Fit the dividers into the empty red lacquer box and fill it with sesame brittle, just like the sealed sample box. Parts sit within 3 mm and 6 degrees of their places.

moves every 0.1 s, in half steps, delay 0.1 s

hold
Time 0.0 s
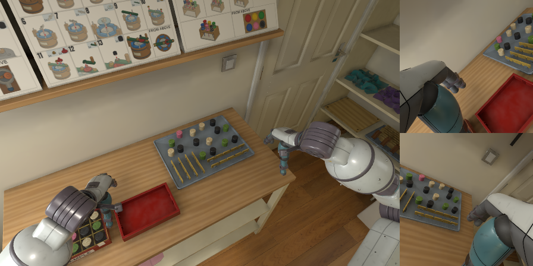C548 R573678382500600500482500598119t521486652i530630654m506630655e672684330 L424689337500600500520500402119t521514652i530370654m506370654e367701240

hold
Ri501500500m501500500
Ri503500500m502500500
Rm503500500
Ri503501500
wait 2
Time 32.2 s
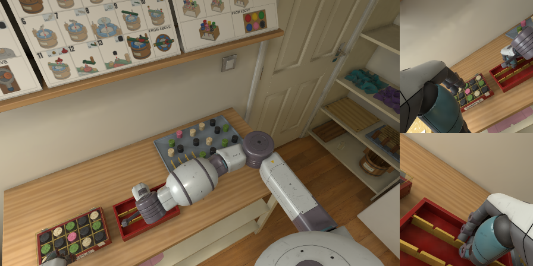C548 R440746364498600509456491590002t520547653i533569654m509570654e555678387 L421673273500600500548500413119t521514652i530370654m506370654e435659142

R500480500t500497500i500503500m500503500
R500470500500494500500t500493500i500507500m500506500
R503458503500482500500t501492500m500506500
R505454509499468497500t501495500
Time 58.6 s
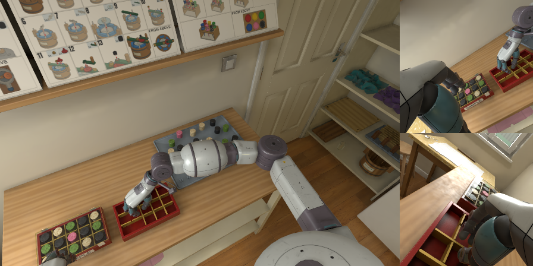C548 R438740356493600499414493449017t521539653i533576654m509577655e573690394 L421673273500600500548500413119t521514652i530370654m506370654e435659142

R550448541502502496500e551466513
R571478562e573488517
R584498572500500496500e584504517
R587500575500502496500e581504514
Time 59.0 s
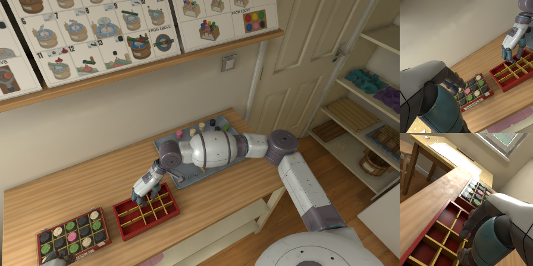C548 R449733365494600500414495450018t521539653i533577654m509577655e582686396 L421673273500600500548500413119t521514652i530370654m506370654e435659142

R585502574e585504511
R584498572500502496500e582504507
R584500572e579504504
R584500572500500496500e574502502
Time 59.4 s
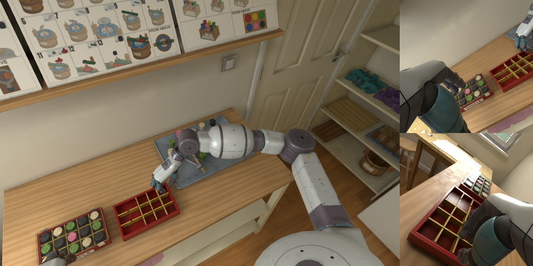C548 R467733380496600500413497451018t521539653i533577654m509577655e600687398 L421673273500600500548500413119t521514652i530370654m506370654e435659142

R585502574502502495500e572502499
R585502574e569504497
R584500572500502496500e568502495
R584500572500502496500e561500494
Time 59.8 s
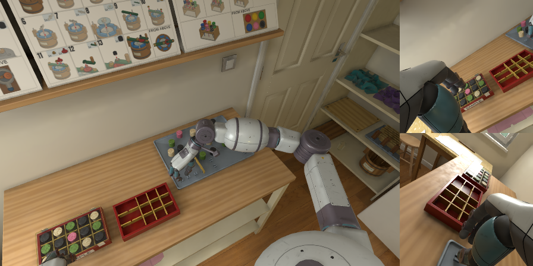C548 R484733395498600501412499452018t521539653i533577654m509577655e615688398 L421673273500600500548500413119t521514652i530370654m506370654e435659142

R584500574e558500493
R581506570500502496500e559504491
R564526554e545510491
R542546534502500496500
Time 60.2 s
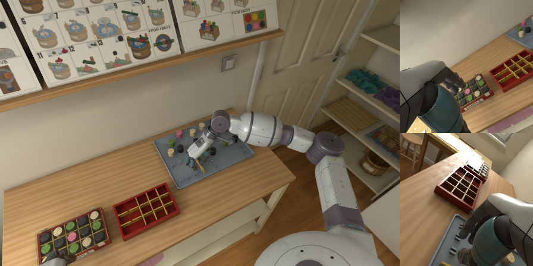C548 R502734409500600500412500453018t521539653i533577654m509577655e629689397 L421673273500600500548500413119t521514652i530370654m506370654e435659142

R519546517
R504532506501500498500
R500518500
hold
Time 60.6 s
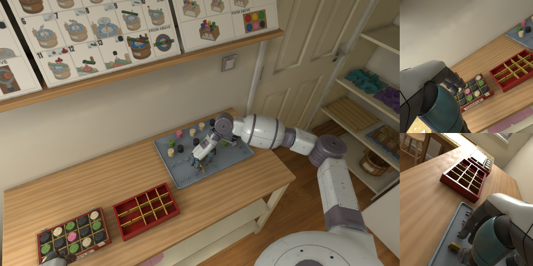C548 R505742412501600501412501453018t521539653i533577654m509577655e633692396 L421673273500600500548500413119t521514652i530370654m506370654e435659142

hold
hold
R497512501m500498500
R496524500t500504501i500496501m500495500
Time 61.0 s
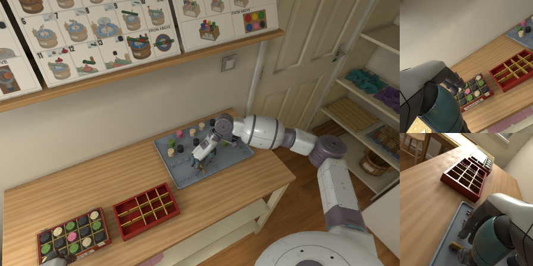C548 R506743412501600501412502453018t521539653i533577654m509577655e633693396 L421673273500600500548500413119t521514652i530370654m506370654e435659142

R498530499m500495500
R500524500t500504500i500495500m500495500
R500514500t500506500i500494500m500495500
Rt500506500i500493500m500495500
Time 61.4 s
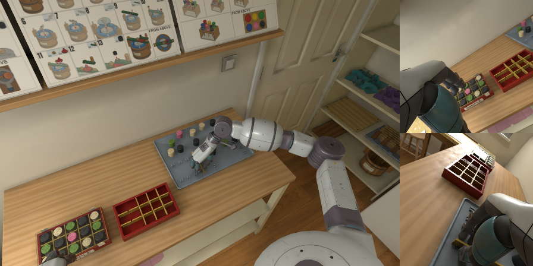C548 R505748412502600501412502453009t521543653i533572655m509571655e632695396 L421673273500600500548500413119t521514652i530370654m506370654e435659142

Rt500505500i500494500m500494500
Rt500506500i500495499
Rt501507498i499496498m500497498
R500498500t502514495i499493497m499495496
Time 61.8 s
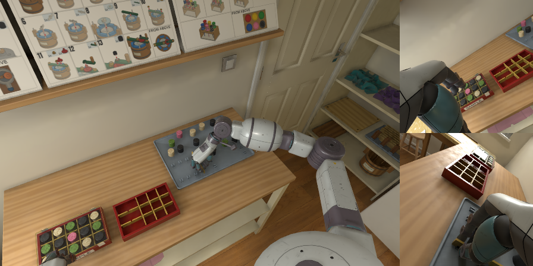C548 R505748412501600501412502453000t521546654i534567655m509567655e632695396 L421673273500600500548500413119t521514652i530370654m506370654e435659142

R500486500t502519492i498491496m499493495
R500468500m499492496e502480501
R496440494499500502500i498490496m499491496e499466502
R487422485t502518494
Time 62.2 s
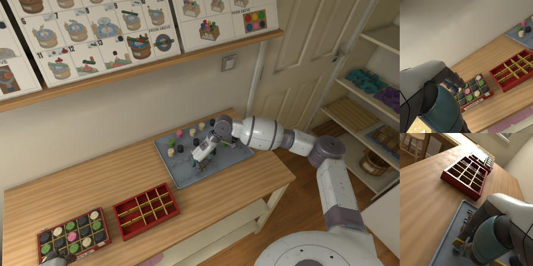C548 R505744412501600501412501453000t521548653i534566655m509567654e632694396 L421673273500600500548500413119t521514652i530370654m506370654e435659142

R462436462i498491497
R437468435497500501500
R422494420e446492509
R420500419499500502500e444490508
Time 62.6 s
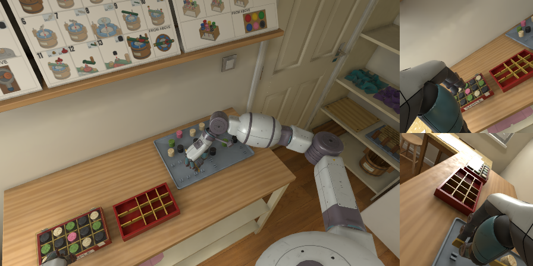C548 R496733403500600500412500453000t521548653i534566655m508567654e627689397 L421673273500600500548500413119t521514652i530370654m506370654e435659142

R422500420e438492508
R422500418498500504500e434496506
R420498419e429494504
R420500419e429494502
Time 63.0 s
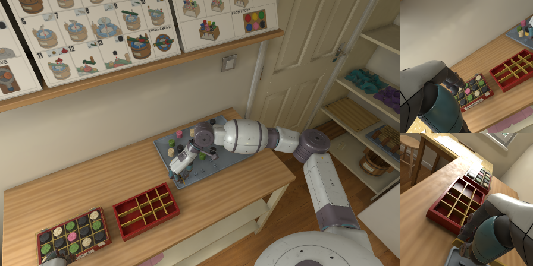C548 R479733386499600499412499453000t521548653i534566655m508567654e614687398 L421673273500600500548500413119t521514652i530370654m506370654e435660142

R420502417e424494499
R420502417498500504500e423494497
R420498419e420492493
R422500420498500504500e419492491
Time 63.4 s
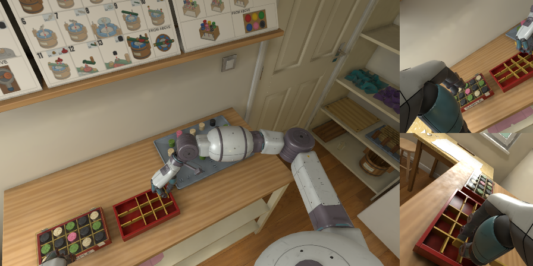C548 R462733370498600499412498453000t521548653i534566655m508567654e598685398 L421673273500600500548500413119t521514652i530370654m506370654e435659142

R422500420e416492487
R422500420500500504500e419490484
R420498419e415492480
R423500421498500504500e418492477
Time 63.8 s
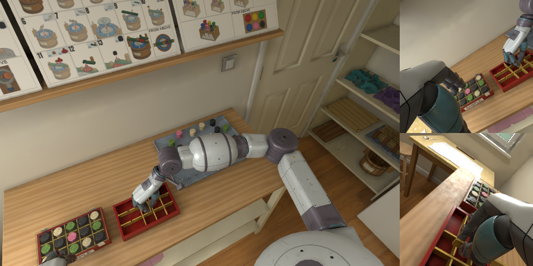C548 R446733353497600499412497453000t521548653i534566655m508567654e581683396 L421673273500600500548500413119t521514652i530370654m506370654e435659142

R433510429
R445518446
R469526467
R488524488
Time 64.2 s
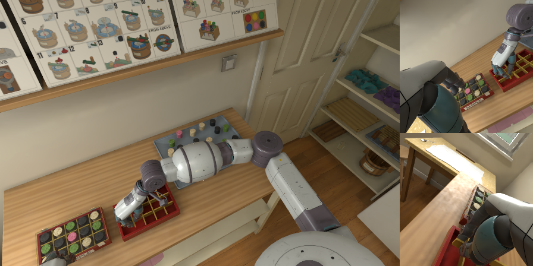C548 R433736340497600498412496453000t521548653i534566655m508567654e565683391 L421673273500600500548500413119t521514652i530370654m506370654e435659142

R498514499
hold
R500500500
hold
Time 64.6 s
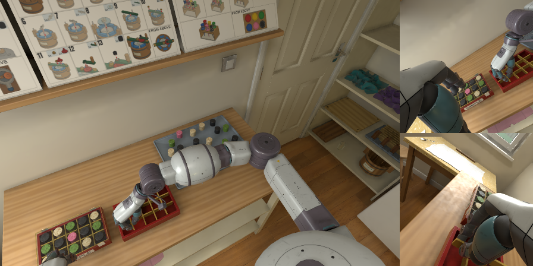C548 R432738339496600498412495453000t521548653i534566655m508567654e563685390 L421673273500600500548500413119t521514652i530370654m506370654e435659142

hold
R498504504499502502500
R498508504499504502500
R498510505500504500500
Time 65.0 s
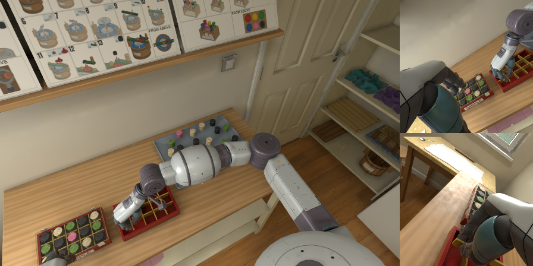C548 R432739339495600498411495454000t521548653i534566655m508567654e563685390 L421673273500600500548500413119t521514652i530370654m506370654e435659142

R498508504498504499500
R499512502
R500518500
R500520500
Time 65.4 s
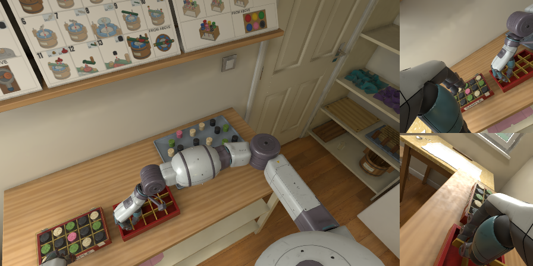C548 R432741340495600497410494456000t521548653i534566655m508567654e564686391 L421673273500600500548500413119t521514652i530370654m506370654e435659142

R500520500i497490496e502502501
R499518502
R500514500
hold
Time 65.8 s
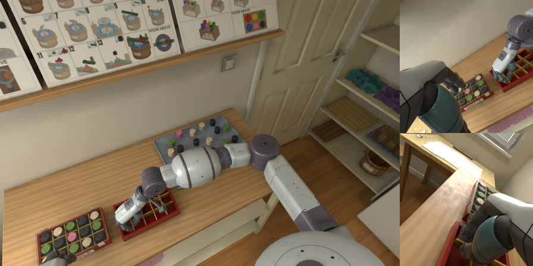C548 R432744340495600497410494456000t521548653i533566655m508567654e564687391 L421673273500600500548500413119t521514652i530370654m506370654e435659142

hold
hold
R499500502
R499492502
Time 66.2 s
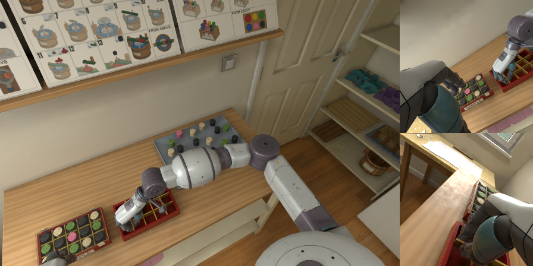C548 R432744340495600497411494456000t521548653i533566655m508566654e564688391 L421673273500600500548500413119t521514652i530370654m506370654e435659142

R499482502
R500474500500500500500
R501474498
R501480498
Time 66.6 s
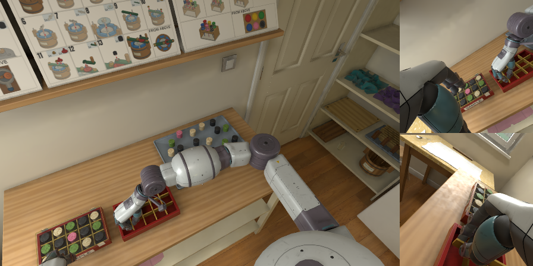C548 R432741340495600497410494456000t521548653i533566655m508567654e564686391 L421673273500600500548500413119t521514652i530370654m506370654e435659142

hold
hold
hold
R500504500
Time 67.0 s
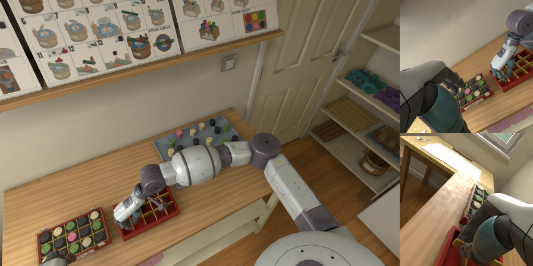C548 R432739340495600497410494456000t521548653i533566655m508567654e564685391 L421673273500600500548500413119t521514652i530370654m506370654e435659142

R501508503500498500500
R501514503
R499518502
R500520500
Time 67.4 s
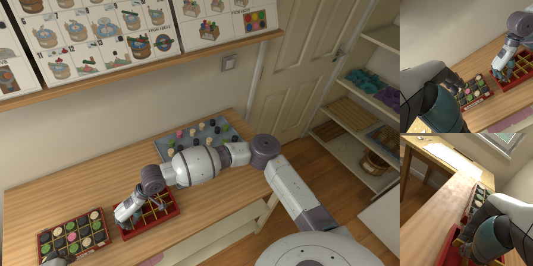C548 R432741340495600497411494455000t521548653i533566655m508567654e564687391 L421673273500600500548500413119t521514652i530370654m506370654e435659142

R500520500e500504500
R500516500
R500514500
hold
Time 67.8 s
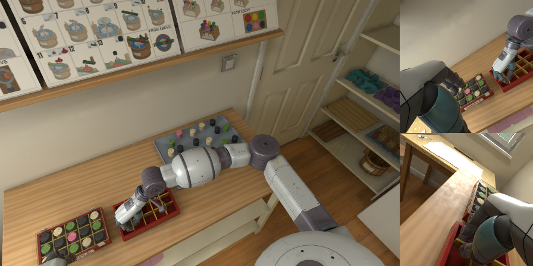C548 R432744340495600497411494455000t521548653i533566655m508567654e564688391 L421673273500600500548500413119t521514652i530370654m506370654e435659142

Rt503519493m500493497
hold
hold
R499498502
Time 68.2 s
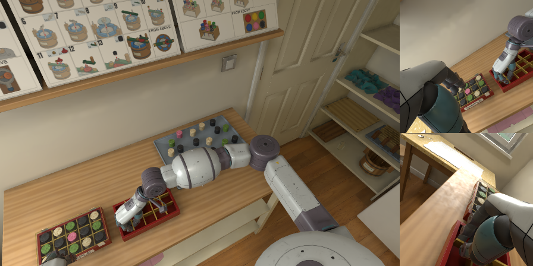C548 R432745340495600497411494455000t521548653i533566655m509567654e564688391 L421673273500600500548500413119t521514652i530370654m506370654e435659142

R499488502
R498478499
R498474499
R501476498
